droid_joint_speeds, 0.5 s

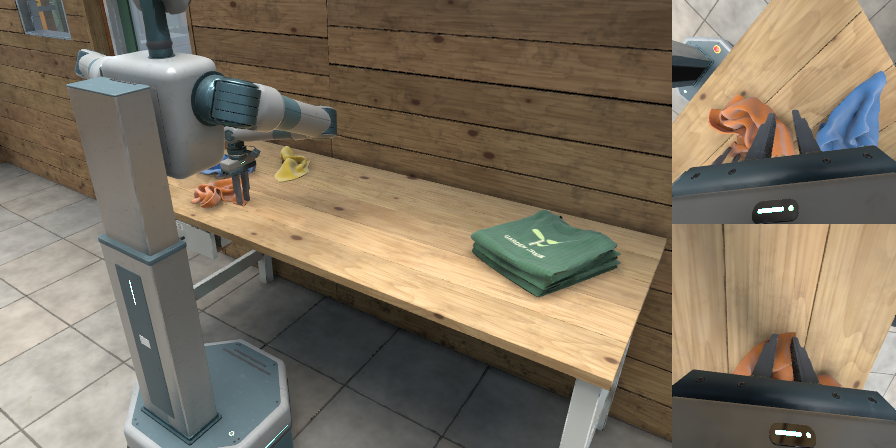R joints 69 -3 -105 101 66 -82 20, 393 138 816, 0 0 -100, -100 2 0, 25. L joints 88 74 -112 136 71 -74 29, 387 368 919, 0 0 -100, 58 82 0, 32. Torso joints 786. Base. Camera -817 -1207 1648, 70 53 -47, 59 -81 -3

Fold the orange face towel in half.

[0.00, 0.00, 0.01, -0.03, 0.01, 0.01, -0.04, 0.90, 0.00, 0.00, 0.00, 0.00, 0.00, 0.00, 0.00, 0.75, 0.000, 0.000, 0.000, 0.000]
